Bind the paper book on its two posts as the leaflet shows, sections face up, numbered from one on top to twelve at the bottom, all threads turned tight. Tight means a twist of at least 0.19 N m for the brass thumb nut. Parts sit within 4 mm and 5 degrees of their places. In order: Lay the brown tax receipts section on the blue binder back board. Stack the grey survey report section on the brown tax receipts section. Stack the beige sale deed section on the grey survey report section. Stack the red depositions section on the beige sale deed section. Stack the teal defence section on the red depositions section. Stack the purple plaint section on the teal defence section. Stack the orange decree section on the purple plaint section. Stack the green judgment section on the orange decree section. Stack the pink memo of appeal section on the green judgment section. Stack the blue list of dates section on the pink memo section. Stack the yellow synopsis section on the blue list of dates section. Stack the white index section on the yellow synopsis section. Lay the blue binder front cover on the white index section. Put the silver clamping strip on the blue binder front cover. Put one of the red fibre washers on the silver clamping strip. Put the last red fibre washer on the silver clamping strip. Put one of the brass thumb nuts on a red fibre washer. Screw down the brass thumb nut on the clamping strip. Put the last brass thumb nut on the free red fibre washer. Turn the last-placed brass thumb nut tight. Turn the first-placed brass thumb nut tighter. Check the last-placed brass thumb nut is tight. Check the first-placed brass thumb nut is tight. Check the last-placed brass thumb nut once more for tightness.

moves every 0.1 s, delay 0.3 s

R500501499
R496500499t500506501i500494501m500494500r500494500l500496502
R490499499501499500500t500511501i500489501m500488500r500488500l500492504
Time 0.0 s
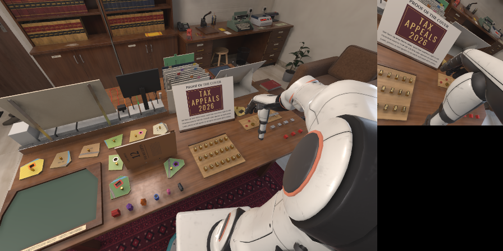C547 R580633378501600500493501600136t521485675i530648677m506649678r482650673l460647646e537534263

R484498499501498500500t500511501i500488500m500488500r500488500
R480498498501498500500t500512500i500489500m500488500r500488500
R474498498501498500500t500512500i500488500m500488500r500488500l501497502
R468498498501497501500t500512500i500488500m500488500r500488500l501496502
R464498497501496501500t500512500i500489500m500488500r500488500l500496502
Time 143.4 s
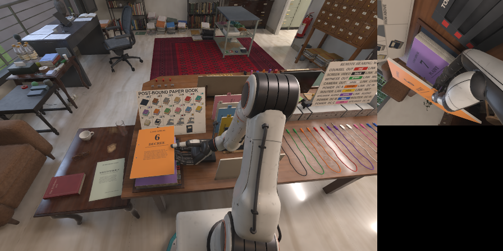C547 R483671369401484496484598507000t521555677i530577678m506576677r482573673l461575655e546554323

R500499499500499501500
hold
hold
R500498499501500501500
R500498499502501502500
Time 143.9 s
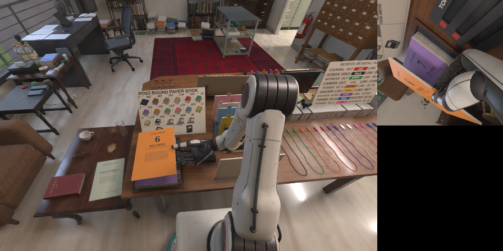C547 R484672369402484493484599505000t521555677i529577678m506576677r482573673l461575655e547555324

R501501499
R501503499501500501500
R500504500
R500505499
R499504499
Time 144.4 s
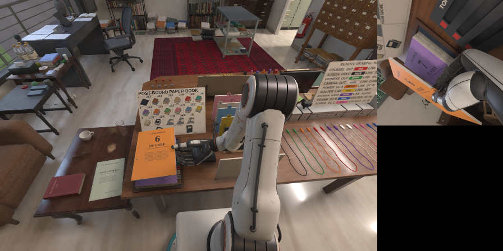C547 R484673369402483494483598507000t521555677i529577678m506576677r482573673l461575655e547556325

R499503499
R500501498
R502500498
R503500499
R502500500
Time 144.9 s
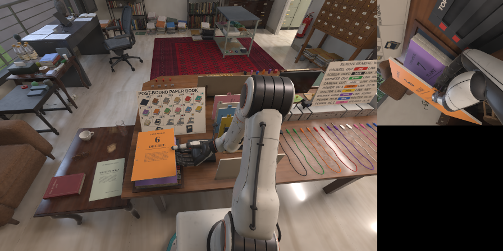C547 R484675369402483493483598507000t521555677i529577678m506576677r482573673l461575655e547558327

R500500501
R499500501
R499500499
R500500498
R500500498
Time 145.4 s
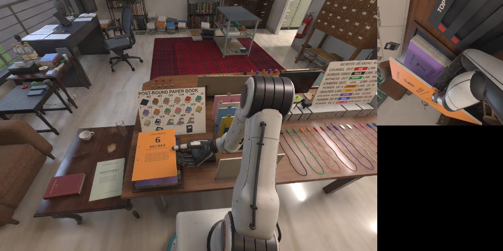C547 R484676369402483493483598507000t521555677i529577678m506576677r482573673l461575655e547558327

hold
R500499499500500500500
hold
hold
R501499498
R501499498500501500500
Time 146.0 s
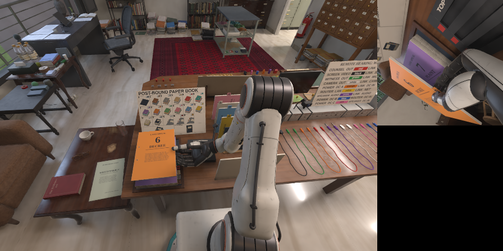C547 R484676369402483493483598507000t521555677i529577678m506576677r482573673l461575655e547559328

R500498499
R499498499
R500499499
R502500498
R503500499
